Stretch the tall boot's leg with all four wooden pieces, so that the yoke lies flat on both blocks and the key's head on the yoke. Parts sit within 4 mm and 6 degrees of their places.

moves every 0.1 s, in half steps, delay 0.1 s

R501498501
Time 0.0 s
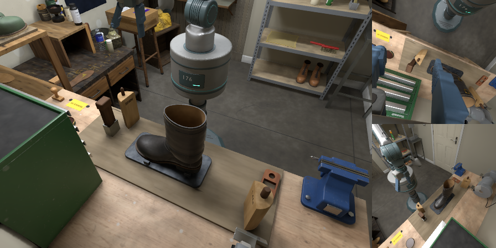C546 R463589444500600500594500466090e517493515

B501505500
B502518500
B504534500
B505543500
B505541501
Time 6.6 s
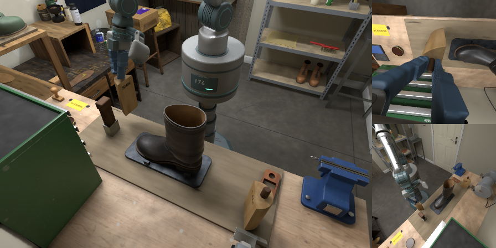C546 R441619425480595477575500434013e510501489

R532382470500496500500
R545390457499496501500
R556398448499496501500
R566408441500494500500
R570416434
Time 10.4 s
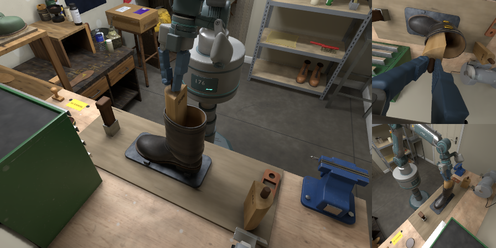C546 R496596369483595475582499443013e530503473

R497552506
R497538506
R499520504
hold
hold
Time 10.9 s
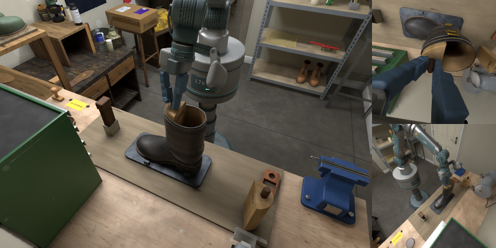C546 R495610370483595475582499442013e528505468

hold
R500496503500500500515
hold
hold
hold
hold
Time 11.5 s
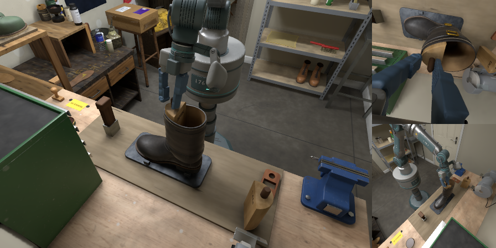C546 R495610370483595475582499442028e528506468

hold
R503478503
R506458500
R510436496500498500500
R517434491500496500500
R535444473499492501500
R557460455499486501503
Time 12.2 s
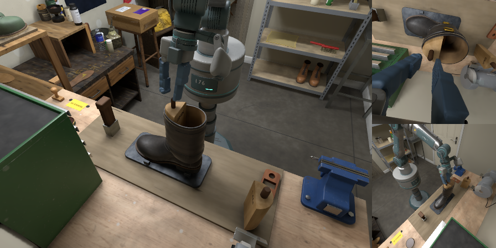C546 R497600369484595475583499444028e530504471

R577484438499478501500
R588504429496474501505
R591522426496472501500
R591528429496472501500
R587534431496472501500
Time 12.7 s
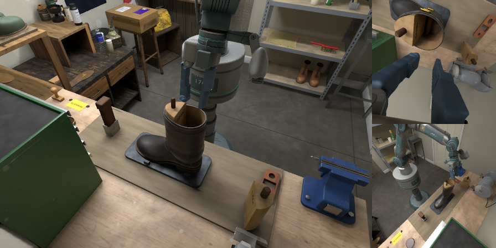C546 R515597353487595471591500459033e535508463

R587538431494472500504
R585542432494472500500
R584542434494472500500
R584544434494472500500
R584546434493472499504
